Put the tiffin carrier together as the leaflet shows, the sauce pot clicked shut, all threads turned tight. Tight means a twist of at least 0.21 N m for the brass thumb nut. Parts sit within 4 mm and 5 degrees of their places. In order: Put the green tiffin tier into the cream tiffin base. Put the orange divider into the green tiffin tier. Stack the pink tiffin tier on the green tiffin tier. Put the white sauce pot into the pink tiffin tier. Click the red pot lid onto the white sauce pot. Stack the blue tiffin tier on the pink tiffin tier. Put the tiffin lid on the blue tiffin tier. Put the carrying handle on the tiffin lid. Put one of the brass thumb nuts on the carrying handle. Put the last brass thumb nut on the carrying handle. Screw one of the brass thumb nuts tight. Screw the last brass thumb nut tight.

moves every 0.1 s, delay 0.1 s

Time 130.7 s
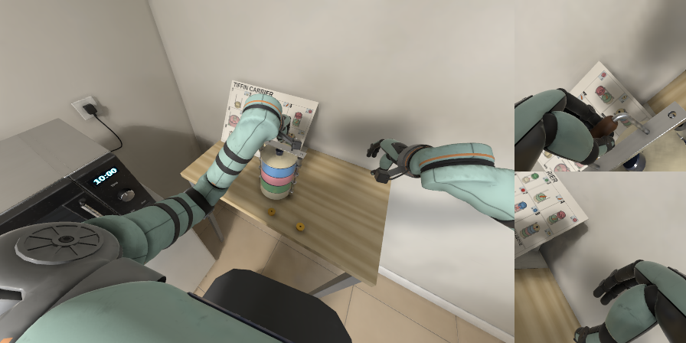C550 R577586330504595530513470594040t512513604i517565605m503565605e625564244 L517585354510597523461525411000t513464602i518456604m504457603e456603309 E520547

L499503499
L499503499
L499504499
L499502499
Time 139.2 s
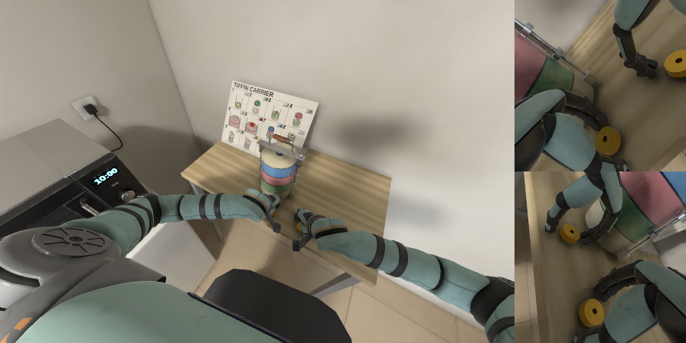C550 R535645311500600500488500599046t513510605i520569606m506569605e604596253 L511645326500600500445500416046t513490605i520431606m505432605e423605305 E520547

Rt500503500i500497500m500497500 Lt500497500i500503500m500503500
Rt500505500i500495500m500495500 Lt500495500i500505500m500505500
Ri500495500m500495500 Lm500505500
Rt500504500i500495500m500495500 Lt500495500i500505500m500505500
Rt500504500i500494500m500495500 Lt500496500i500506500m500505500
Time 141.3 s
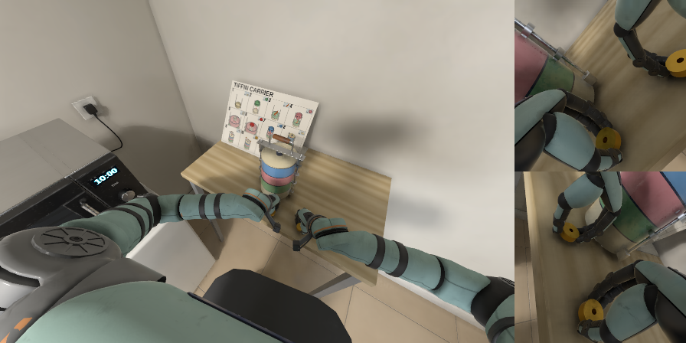C550 R535645311500600500488500599022t513520604i520554606m506555605e604596253 L511643326500600500445500416021t513479604i520446606m505445605e423604306 E520547

R500498499t501510498 L500465499500499500500e504490512
R500492499 L500456499e507489513
R500484500 L499449500500499500500e509486516
R499473503 L498447500500498500500e511481519
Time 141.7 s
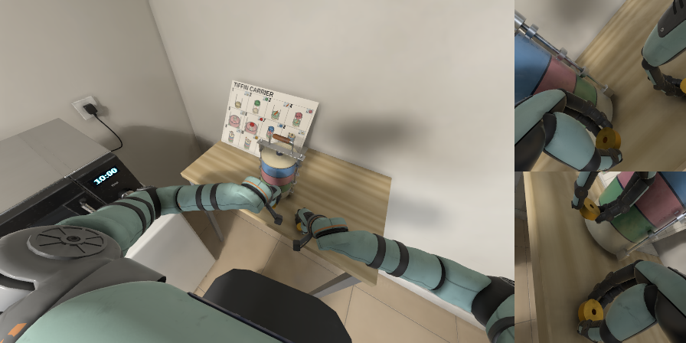C550 R535643311500600501488499599021t513520605i520554605m506555605e605595254 L510627326500600500446500416021t513479604i520446606m505445605e425599311 E520547

R499463506m499496498 L498447500500498501500
R498455512t501511497 L497446500500497501500
R498450517 L495447501500497501500
R497449520t501512497i499494498 L492448505500496500500
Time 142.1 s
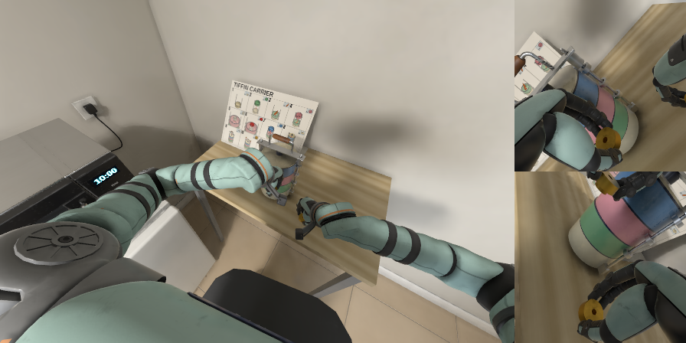C550 R535627316500600501488499599021t513521604i520554605m505554605e605586262 L509604326500600500449500414021t513479604i520446606m505445605e430586321 E520547

R497449521 L490449509500495500500
R497449521 L490452517499495501500e495456515
R497449521 L491456526499495501500e496466509
R497449522 L492461534500494500500e497476505
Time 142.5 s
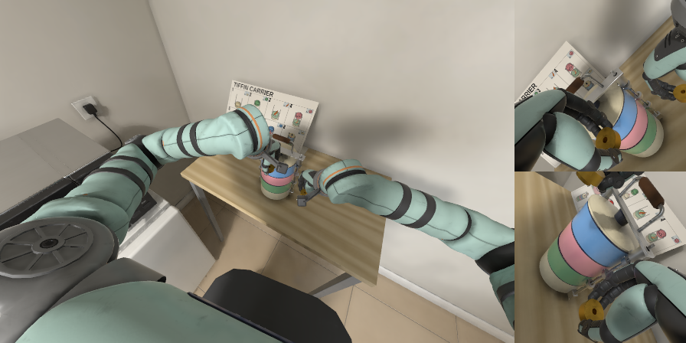C550 R534605325500600500488500599021t513521604i520554605m505555605e603572272 L505584332499600500455500411021t513479604i520446606m505445605e428567328 E520547

R498450522 L494466539500494500500t502489497e501484504
R498450522 L495471542500494500500e505490503
R497451522501500500500 L496478543501494500500e508498502
R497457525 L497495542501494500500
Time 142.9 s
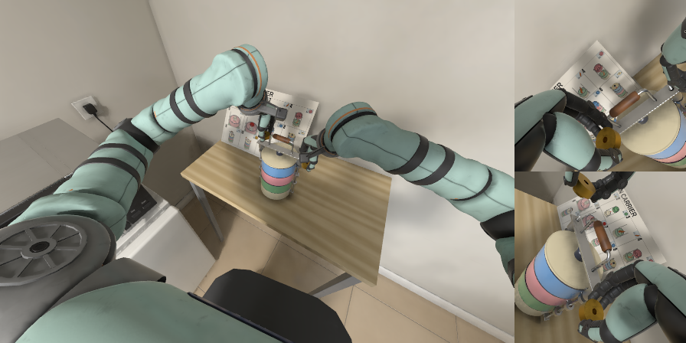C550 R532583335500600500488500599021t513521604i520554605m505555605e598557279 L503570350499600499464499407021t513479604i520446606m505445605e430562329 E520547

R497471526 L497515538501495500500
R498501519 L498530525502496500500
R500528509 L499536511502497500500
R501530501 L500529502
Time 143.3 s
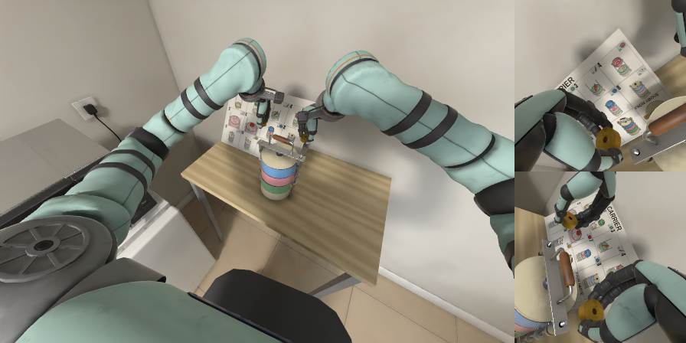C550 R531578345500600500488500599021t513521604i520554605m505555605e594557281 L502579365500600499470499405021t513479604i520446606m505445605e432573327 E520547

R501519498 L501518498e501518495
R500508497 L501507497e502510497
R500502498 L500501498e502504499
hold
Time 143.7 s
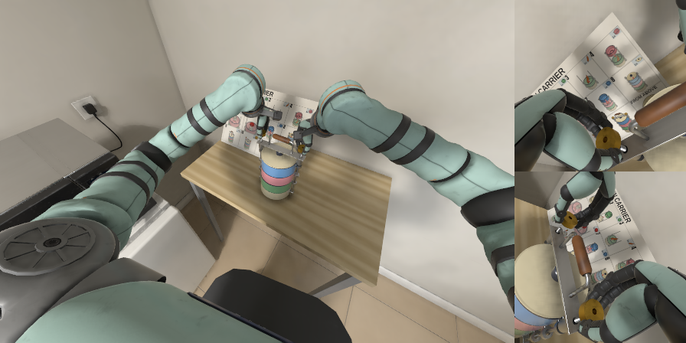C550 R531585345500600501488499599021t513521604i520554605m505555605e594561281 L501585365500600500471500404021t513479604i520446606m505445605e431577325 E520547

hold
R500502498 L500502497
R501506497 L500505496
R501506497 L500506497
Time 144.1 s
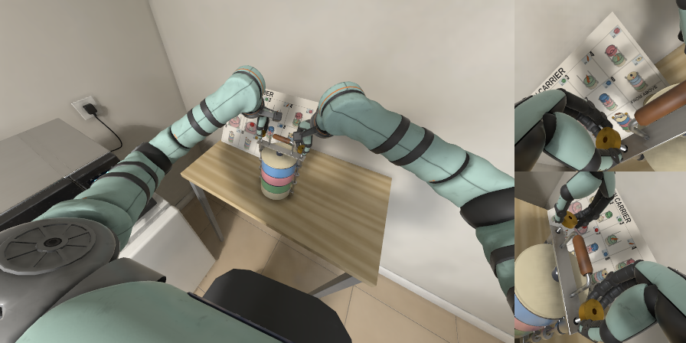C550 R531587345500600501488499599021t513521604i520554605m505555605e594562280 L501587365500600500471500404021t513479604i520446606m505445605e431578325 E520547

R501505498 L500505498
R500505499499500500500 L500504498
R500504499 L500504498
hold
